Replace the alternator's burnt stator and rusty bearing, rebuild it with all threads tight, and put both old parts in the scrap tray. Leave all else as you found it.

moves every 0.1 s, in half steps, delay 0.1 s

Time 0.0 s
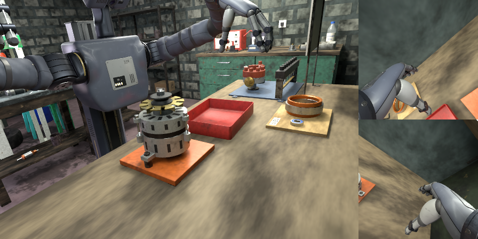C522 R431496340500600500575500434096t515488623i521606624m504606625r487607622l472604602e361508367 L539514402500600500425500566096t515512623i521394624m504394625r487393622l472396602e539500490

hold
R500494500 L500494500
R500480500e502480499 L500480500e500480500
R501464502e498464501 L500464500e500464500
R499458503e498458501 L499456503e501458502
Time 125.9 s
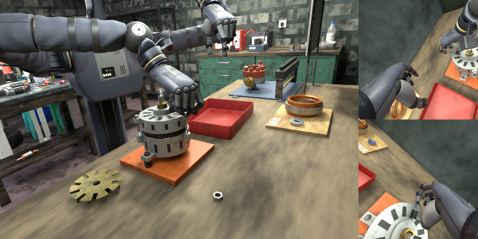C522 R498551382500600500589500455000t517537606i524556608m507544568r490540560l479539554e398492374 L527517428500600500460500592044t515494625i515413625m506456574r490460566l479461560e549505515

R501500502502422499500t503509494i497488492m500500497r500501498l500501498
R501500502502422499500e505562490
R501500502500420500500e521580494
R501500502500412500500t503509495m500501498r499501499l500501499e548596504
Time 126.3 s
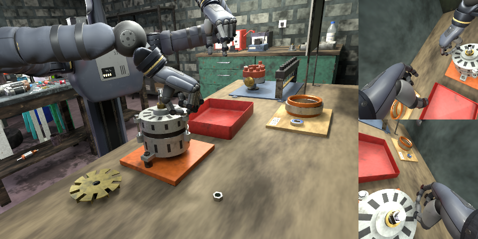C522 R499551382500600500599500513000t517537606i523557608m507544564r491541557l479540552e396502371 L527517428500600500460500592044t515494625i515413625m506456574r490460566l479461560e549505515

R501500502500404500500 Le500494506
R501500502500396500500e586532531
R499500503498400501500t503507496i498490494r500501499
R499500503500438500500t501503499i499497498r500501500
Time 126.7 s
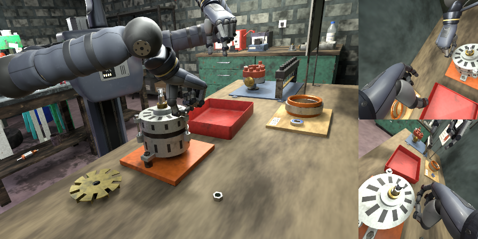C522 R499550382500600500567500575000t518537605i523557608m507545563r490541557l478541551e410516375 L527517428500600500460500591044t515494625i515413625m506456574r490460566l479461560e549504516

R498500501500486500500t500499500i501501500r500499500
R497502497498542501500t499498500i502502500
R497500497498584501500t499497501i501504500e415502465
R495500498500598500500t500497501i501503500
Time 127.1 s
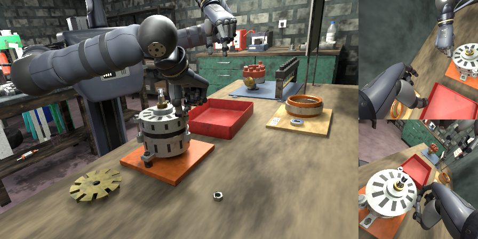C522 R499551382500600500556500583001t517535605i522558608m507545563r490541556l478541551e414517377 L527517428500600500460500592044t515494625i515413625m506456574r490460566l479461560e549504516

R496500499499598498500t500499500i499503500m500499503r500500502l500499501
R498500501499594498500e439472484
R499498503501588497500l500500502
R499498503502588499500m500500502r500500502l501500502
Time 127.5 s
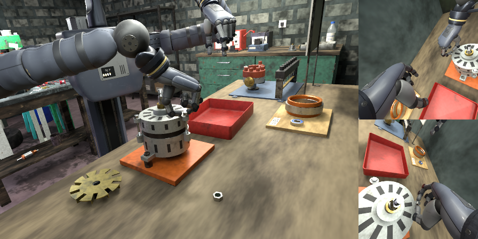C522 R499551382499600499597501525005t517533606i522562608m507544565r490541558l478540552e398513371 L527517428500600500460500592044t515494625i515413625m506456574r490460566l479461560e549504516

R498500501500590500500t500499500i498500500m500500505r500500504l500500503
R498500501500590500500m500500506r500500504l500500503
R499498503500596500500i498500500m500500506r500500504l500500503
R501498502500606500500i498500500r500500504
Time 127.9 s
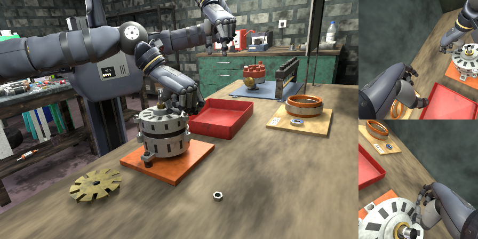C522 R498551382499600500592500460005t517533606i520562608m507544570r490541562l478540555e397506371 L527517428500600500460500592044t515494625i515413625m506456574r490460566l479461560e549504516

R501500502500610500500r500500502l500500502
R501500502500610500500m500500501r500500502
R499500503500610500500e592494543
R499502504501608502500e592472554
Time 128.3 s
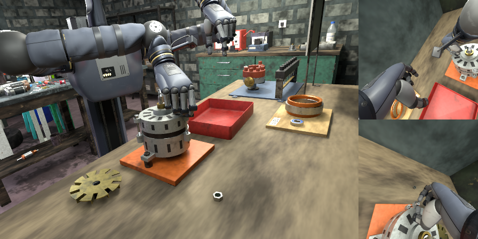C522 R498550382501600500535500406005t517533606i518562608m507544573r490540565l478540558e413504377 L527517428500600500460500592044t515494625i515413625m506456574r490460566l479461560e549504516

R499502504501608504500l501499501e586442567
R499498504501606502500t500502501i500497500l501499502e582438575
R501496502498572501500t500504501i500495500l501499501e552458556
Ri501494499
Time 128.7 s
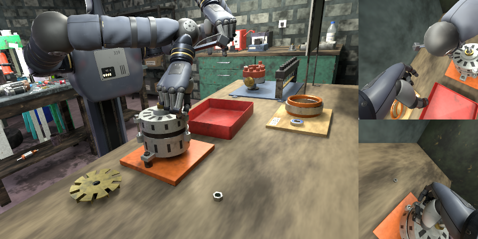C522 R498551383500600500456500410005t517533606i518561608m507544574r490540566l479539559e431494390 L527517428500600500460500592044t515494625i515413625m506456574r490460566l479461560e549504516

R499500498500468500500i501494500e481472494
R497500497502420499500t500498499i500498499
R497500499502398499500t501503497i501495497m500500499r500500498l500500499
R499500498500392500500t502509494i502492494m500500497r500500497l500500497
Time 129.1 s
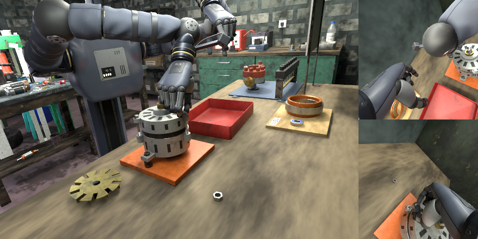C522 R498550383500600500471500404001t517535607i519557609m507544574r490540566l479539559e428488390 L527517428500600500460500592044t515494625i515413625m506456574r490460566l479461560e549504516

R501500497500390500500t501511494i502490494r500500497
R500498500500392500500m500500497r500500497l501501497e411510453
R500498500500394500500t502511495i502489494m500500497r500500497
R500498500500396500500m500500497r500500497l501501498e426526467
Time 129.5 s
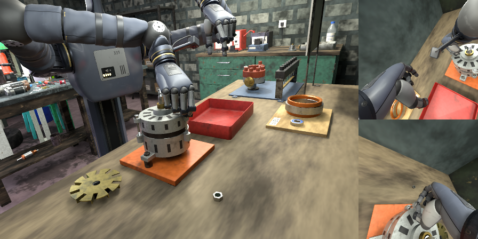C522 R498551382500600500550500414000t517536605i519557608m507544571r490540563l479539556e409488379 L527517428500600500460500592044t515494625i515413625m506456574r490460566l479461560e549504516

R501500502502404499500m500500497r500500497l500500498
R501500504502412499500i499488493m500500497l500500498
R501500504500418500500t502509495m500500497r500501497l500500498
R501500504502420499500
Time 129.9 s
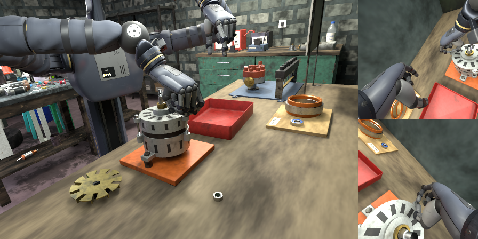C522 R498550381499600500595501469000t517537606i523557609m507544567r490540559l479540553e397495373 L527517427500600500460500592044t515494625i515413625m506456574r490460566l479461560e549504516

R501500504502420499500i497488492m500501498l500501498
R501500504500416500500m500501498r499501499e526584497
R501500504500410500500e551600507 Le500500500
R500502500503404501500
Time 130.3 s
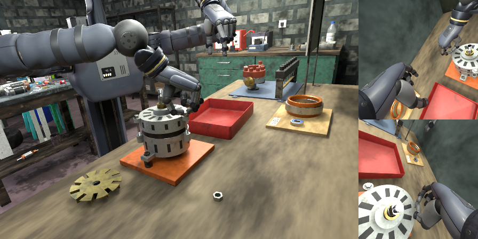C522 R499550382500600499595500530000t517537606i519557609m507545564r490541557l479541551e398508371 L527517428500600500460500592044t515494625i515413625m506456574r490460566l479461560e549504516

R499502503501396502500r500501499l500501500
R499502503500402500500
R499502503500440500500
R496502501500480500500
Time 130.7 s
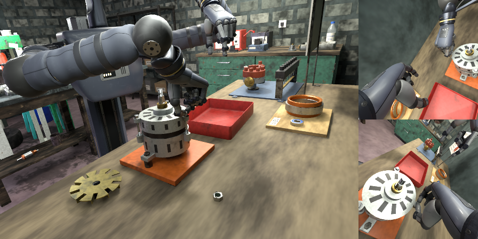C522 R500550382500600500551500586000t517536606i518557608m507545563r490542556l478542551e416516377 L527517428500600500460500592044t515494625i515413625m506456574r490460566l479461560e549504516

hold
hold
R497500499t502507496i502492495
R497502497498510501500t501502499i501497499
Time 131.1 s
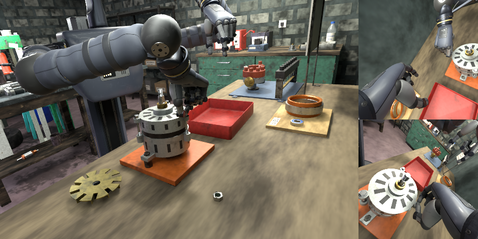C522 R500550382500600501543499590000t517536606i518556608m507545563r490542556l478542551e418516379 L527517428500600500460500592044t515494625i515413625m506456574r490460566l479461560e549504516

R497502497498548501500t500499500i500501500
R496500495498586501500t500497500i499502500
R494500496500600500500t500496501i499504500e407496466
R497500497500598500500t500497500
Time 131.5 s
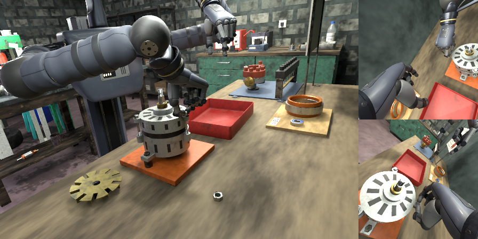C522 R499550382499600500570501572002t517535605i519558609m507545563r490542556l478542551e409517375 L527517428500600500460500592044t515494625i515413625m506456574r490460566l479461560e549504516

R499500498499594498500t500499500
R498500501499590498500t500501500e456462490
R497500503499588498500i500501499m500499503r500499502l500499502e477468496
R499498503501590497500m500499507r500499504l500499503
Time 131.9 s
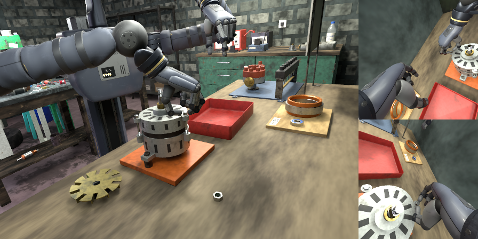C522 R499551381499600500600501509005t517532606i518561609m507545563r490542556l478542551e397512371 L527518428500600500460500592044t515494625i515413625m506456574r490460566l479461560e549504516

R499500503502590499500t500500501m500498507r500497505l501498505
R499500503500596500500t500499500m499500506r500499506l500499503
R501500502500604500500m499500504l501498503
R501500502500610500500m500500502r500501503l501499503e580482528
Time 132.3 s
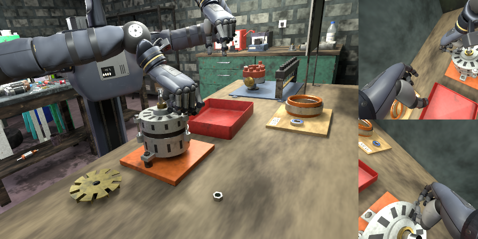C522 R498551382500600500583500443005t517533606i518562608m506543571r490540562l478540556e400507372 L527517428500600500460500592044t515494625i515413625m506456574r490460566l479461560e549504516

R499500503500610500500m500500502r500500502l501499503
R499498503501610502500r500500502e590486544
R499500504501610502500m500501501e590466555
R499500504499608503500l500500501e588444566
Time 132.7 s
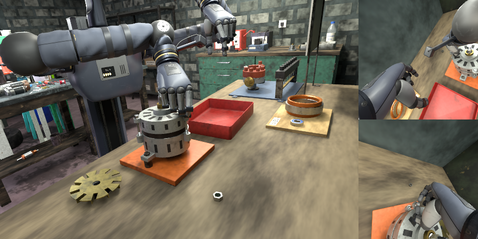C522 R498550382501600501515500401005t517532606i518562608m506543574r490540565l479539559e418504379 L527517428500600500460500592044t515494625i515413625m506456574r490460566l479461560e549504516

R501500504499606503500t500502500i500498500e580442573
R501496502500572500500t500504500i500495500e554456555
R500496500500524500500
R497500499500468500500t500503500i500495500e480472492
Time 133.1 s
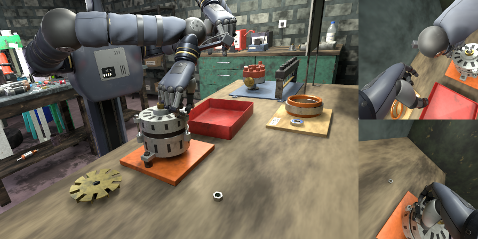C522 R498550383500600499447500415003t517534606i518560608m506544574r490540566l479539560e433493392 L527517428500600500460500592044t515494625i515413625m506456574r490460566l479461560e549504516

R497502497502420499500t500498500i500495500
R497500497503398501500t501500499i501497498r500500499l500500499
R499500498500392500500t501506496i502494495m500500497r500500497l500500498
R501500497500390500500t501512494i502491494l501500497
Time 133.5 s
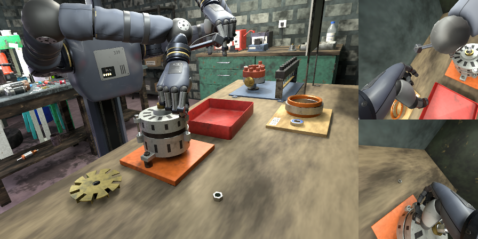C522 R498550382500600500491500400001t518534606i518556608m506544574r490540566l479539559e424488387 L527517428500600500460500592044t515494625i515413625m506456574r490460566l479461560e549504516

R499498498500390500500t500510495m500500497r500500497l501501497e409508454
R499498498499392498500t501511495i501490495m500500497r500500497
R500498500501394497500t501511495m500500497r500500497l501501498
R500498500502402499500i502489494m500500497r500500497l500500498e437530474
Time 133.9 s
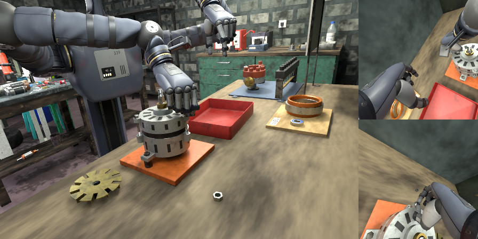C522 R498551382499600500566500425000t517536605i519556607m506544570r490540562l479540556e405490377 L527517428500600500460500592044t515494625i515413625m506456574r490460566l479461560e549504516

R499500498499412498500m500500497r500500497l500500498
R499500498499418498500
R499500498502420499500m500500497r500501498l500501498
R502500499502418499500
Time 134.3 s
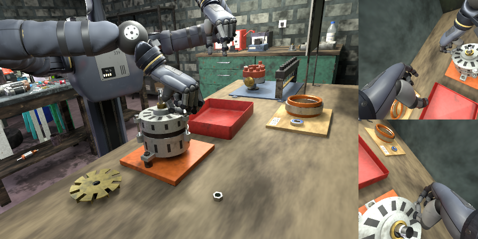C522 R499550382499600500599501483000t517536606i518557608m506544566r490540559l479540553e396497372 L527517428500600500460500592044t515494625i515413625m506456574r490460566l479461560e549504516

R502500499499416498500e522576496
R502500499499410498500m500501498r499501498l500501499e548588504
R501500497502402499500
R499502498501396502500
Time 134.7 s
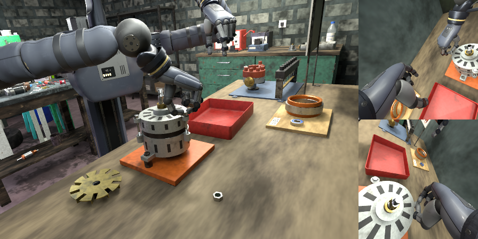C522 R499550382500600499589500546000t517536606i518557608m506544564r490541557l478541552e401512372 L527517428500600500460500592044t515494625i515413625m506456574r490460566l479461560e549504516

R500500500500404500500t501507496i502492495r500501500
R500500500500442500500t500502499i500497499r500500501
R499500498500490500500t500499500i500501500m500500501
R497500497500548500500t500498500i499502500
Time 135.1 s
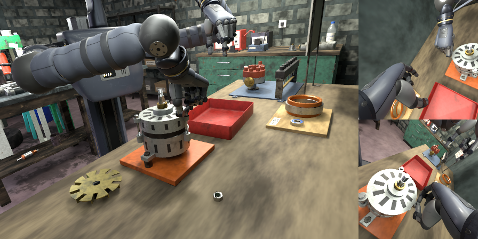C522 R500550382500600500544500590000t517536606i519557608m506545562r490542556l478542551e418515378 L527518428500600500460500592044t515494625i515413625m506456574r490460566l479461560e549504516

R496502495500588500500t500496500i500504500e412496462
R497500497500600500500
R497500499500598500500t500499500
R498498501501592497500
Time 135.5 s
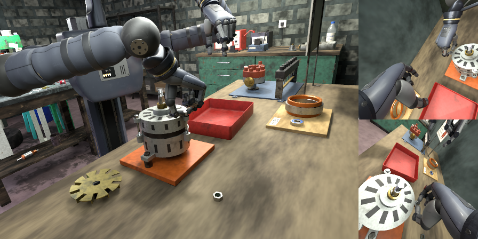C522 R499550381499600500583501555006t517533606i518561608m506545563r490542557l478542551e404514373 L527517428500600500460500592044t515494625i515413625m506456574r490460566l479461560e549504516

R499498503501586497500m500499501l500499501
R499500503500584500500m500499505r500498503l501498503
R498500501500586500500t500499500m500499507r500499506l501498503
R498498501500590500500m500499507l501499505
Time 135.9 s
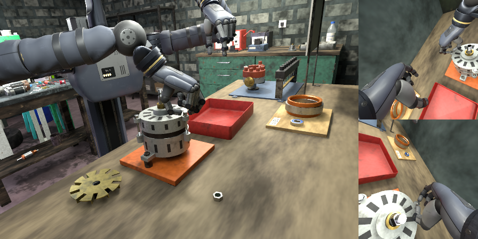C522 R499550382499600500600501492005t517533606i518561608m506544565r490541558l478540553e396507371 L527517428500600500460500592044t515494625i515413625m506456574r490460566l479461560e549504516

R499500503500598500500m500500505r500500504
R499500503500606500500t500500501m500500503l500499503
R501498502500608500500m500501502r500500502l500500502
R501500502500610500500r500500502l500500502
